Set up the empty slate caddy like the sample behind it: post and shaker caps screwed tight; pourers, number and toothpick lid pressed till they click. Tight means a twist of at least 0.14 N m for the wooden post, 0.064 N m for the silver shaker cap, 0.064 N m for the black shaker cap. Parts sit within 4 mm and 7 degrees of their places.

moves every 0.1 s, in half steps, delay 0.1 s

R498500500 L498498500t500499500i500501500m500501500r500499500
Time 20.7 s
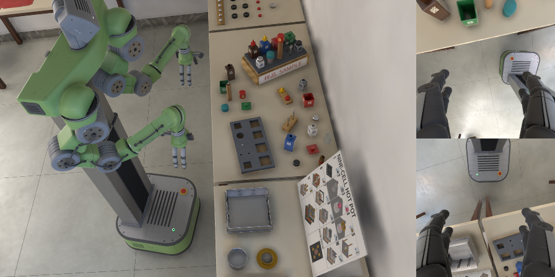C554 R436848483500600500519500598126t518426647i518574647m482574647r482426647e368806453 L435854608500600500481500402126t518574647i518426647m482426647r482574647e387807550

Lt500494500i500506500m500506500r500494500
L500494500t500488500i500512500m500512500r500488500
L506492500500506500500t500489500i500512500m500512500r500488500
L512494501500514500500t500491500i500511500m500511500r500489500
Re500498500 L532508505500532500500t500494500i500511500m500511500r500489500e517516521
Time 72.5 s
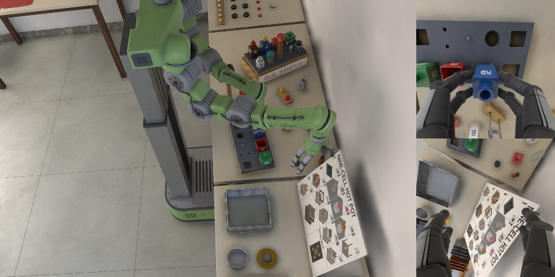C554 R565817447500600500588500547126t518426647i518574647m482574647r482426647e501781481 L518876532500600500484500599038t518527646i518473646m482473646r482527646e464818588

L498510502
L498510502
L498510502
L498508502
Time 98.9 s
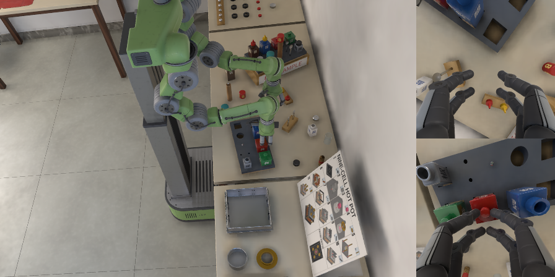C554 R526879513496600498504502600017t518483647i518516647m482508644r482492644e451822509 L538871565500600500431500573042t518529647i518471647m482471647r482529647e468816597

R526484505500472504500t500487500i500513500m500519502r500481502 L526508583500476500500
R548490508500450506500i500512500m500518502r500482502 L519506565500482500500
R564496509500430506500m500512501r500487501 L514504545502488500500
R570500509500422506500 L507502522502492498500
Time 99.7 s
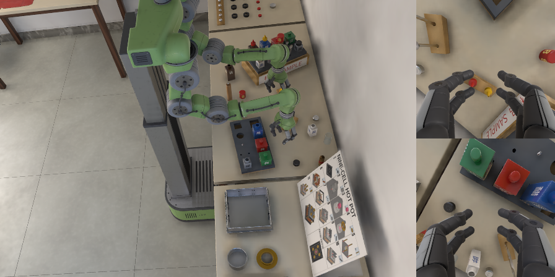C554 R547876516492599491431501572045t518469647i518530647m482530647r482470646e475815512 L545873585500600500417500556042t518529647i518471647m482471647r482529647e470816602

R568500511494420502500 L498498502
R570500511494420500500
R568500511494422500500 L498498500
R568500511494422500500
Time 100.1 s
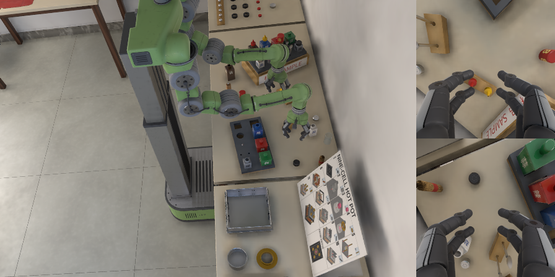C554 R563876518497599483402500522045t518469647i518530647m482531647r482470646e488811516 L545873585500600500417500556042t518529647i518471647m482471647r482529647e470816602

R568500509494420498500
R568502509494420498500
R568502511494422496500
R568502511494420494500
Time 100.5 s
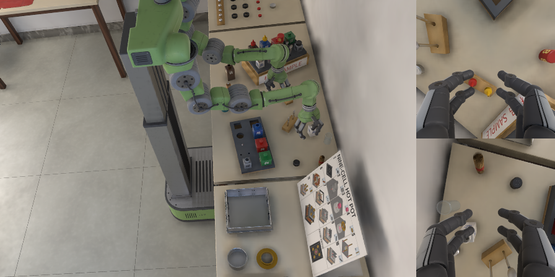C554 R580877520508598480410499457045t518469647i518530647m482531647r482470646e500806519 L545873585500600500417500556042t518529647i518471647m482471647r482529647e470816602

R566502509494422494500
R556504507496434494500
R544504504498448494500
R526504501500468496500
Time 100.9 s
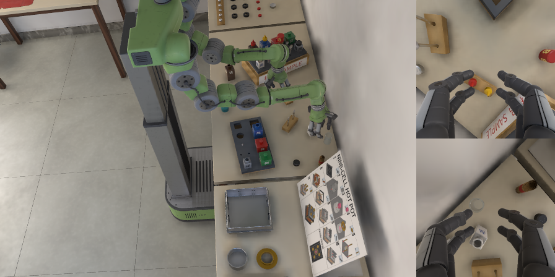C554 R593878522520597483440498420045t518469647i518530647m482531647r482470646e505803519 L545873585500600500417500556042t518529647i518471647m482471647r482529647e470816602

R510504500500486498500
R500508500500496498500
R496510500
R496508500
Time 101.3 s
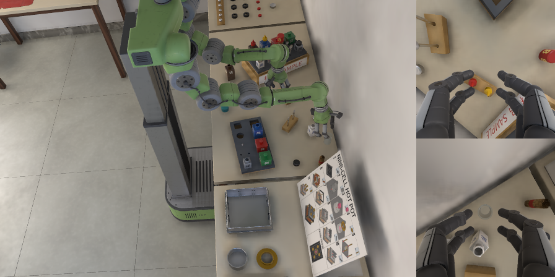C554 R597879522523596486452499412045t518469647i518530647m482531647r482470646e507803519 L545873585500600500417500556042t518529647i518471647m482471647r482529647e470816602

R498504500
hold
hold
hold
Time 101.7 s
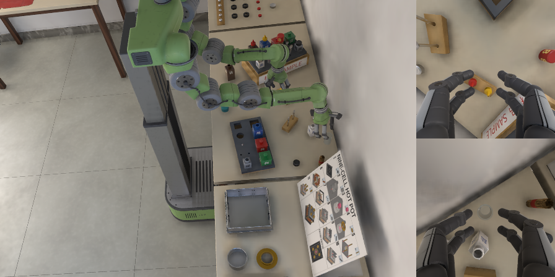C554 R597881522524596486452499412045t518469647i518530647m482531647r482470646e507803519 L545873585500600500417500556042t518529647i518471647m482471647r482529647e470816602

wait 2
R498520500502500498500
R496540500
R496538500
R498524502
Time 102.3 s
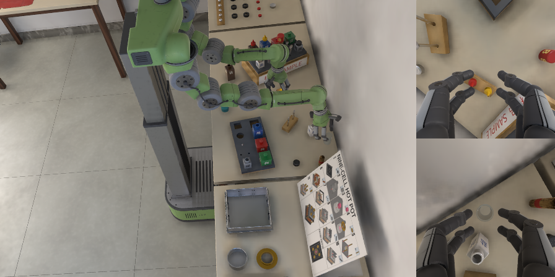C554 R597885522524596487452500412045t518469647i518530647m482531647r482470646e507804519 L545873585500600500417500556042t518529647i518471647m482471647r482529647e470816602

R498510502
R496504500
hold
hold
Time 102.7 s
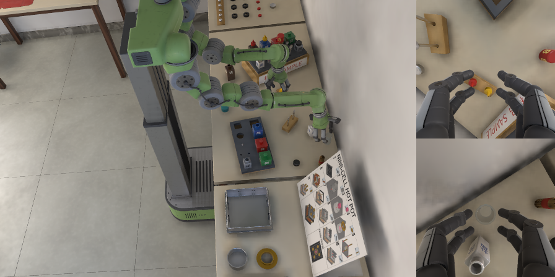C554 R597889522524596487452500412045t518469647i518530647m482531647r482470646e508805519 L545873585500600500417500556042t518529647i518471647m482471647r482529647e470816602

Rt500503500i500497500m500497500r500503500
Rt500509500i500491500m500492500r500508500
Rt500512500i500488500m500488500r500512500
Rt500503499i500495499m500496499r500504499
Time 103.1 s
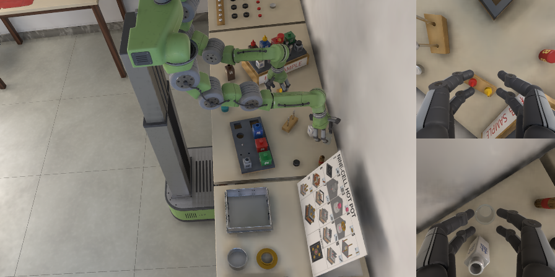C554 R597889522524596487452500412031t518477647i518524647m482524647r482476647e508805519 L545873585500600500417500556042t518529647i518471647m482471647r482529647e470816602

Rt500506498i500491497m500491498r500508498
Rt500509496i500486495m500488496r500511496
Rt500511496i500485495m500487496r500512496
R498494500t500512497i500485495m500491497r500510497
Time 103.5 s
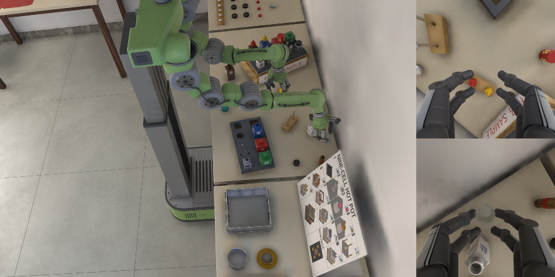C554 R597889522524596487452500412028t518478646i518522646m482514644r482485644e508805519 L545873585500600500417500556042t518529647i518471647m482471647r482529647e470816602

R494488500500502500500i500484495
R484472501500510500500
R470454501500522500500r500501500e474498501 Le504502500
R448438502500540500500
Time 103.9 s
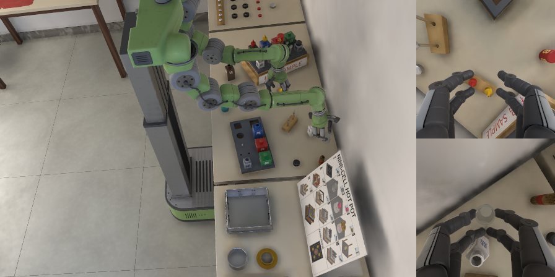C554 R595885523524596486448500415028t518478647i518522646m482508642r482492642e506805519 L545873585500600500417500556042t518529647i518471647m482471647r482529647e470816602

R426432503500558500500
R410446500500568500500
R404460498500574502500
R402476495500576504500
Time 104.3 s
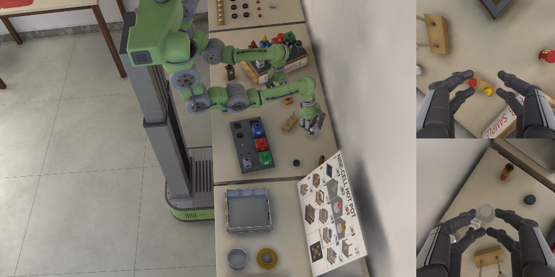C554 R579873522517596478417501444028t518478647i518522646m482508642r482492642e494807519 L545873585500600500417500556042t518529647i518471647m482471647r482529647e470816602

R406482496500576502500
R406486496500576502500
R404484494498578504500
R404484496498576504500
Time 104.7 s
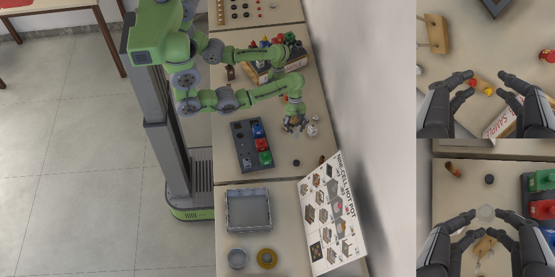C554 R556868521500596473400501503028t518478647i518522646m482508642r482492642e481810518 L545873585500600500417500556042t518529647i518471647m482471647r482529647e470816602

R404484498500576502500
R404484500500576502500
R404484502500576502500
R404486508500576504500
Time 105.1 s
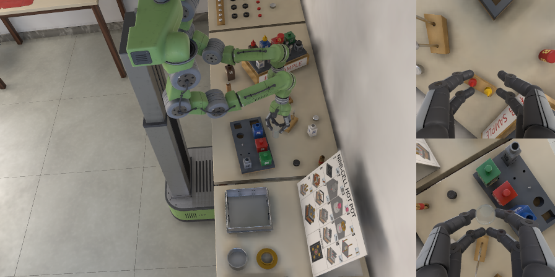C554 R538865522488596476413501549028t518478647i518522646m482508642r482492642e473810516 L545873585500600500417500556042t518529647i518471647m482471647r482529647e470816602

R405488512500576504500
R407492518500576502500
R409502522500572502500
R417524524500566504500
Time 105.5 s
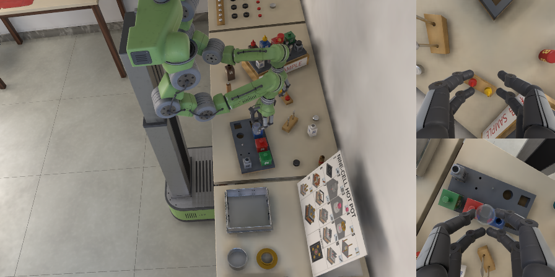C554 R515863526477597488457500590028t518478647i518522646m482508642r482492642e456811511 L545873585500600500417500556042t518529647i518471647m482471647r482529647e470816602

R427548525500560504500
R441560523500548502500
R455556520500536502500
R471540513502522502500
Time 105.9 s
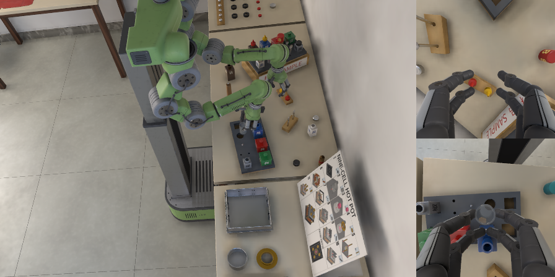C554 R504873531473596497489500599028t518478647i518522646m482508642r482492642e449819509 L545873585500600500417500556042t518529647i518471647m482471647r482529647e470816602

R486526507502510500500
R494518504500504500500
R496514502
R498510500
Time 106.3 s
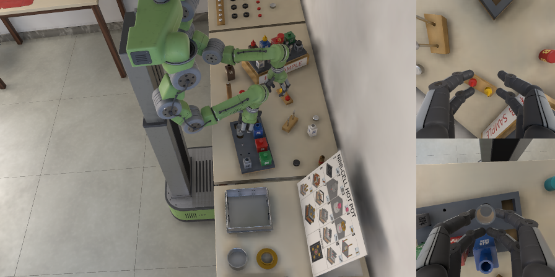C554 R501878532472596499497500600028t518478647i518522646m482508642r482492642e446825508 L545873585500600500417500556042t518529647i518471647m482471647r482529647e470816602

R498510498
hold
R498502500
hold
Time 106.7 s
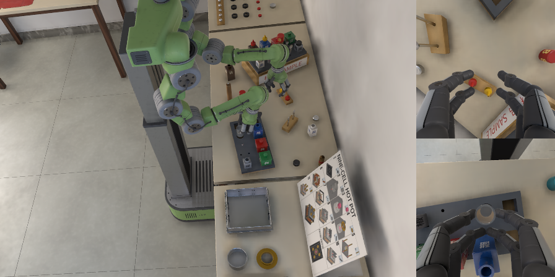C554 R501880532472596499497500600028t518478647i518522646m482508642r482492642e445826508 L545873585500600500417500556042t518529647i518471647m482471647r482529647e470816602

hold
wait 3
R500500502
R498502504498500498500
R498504504496500498500
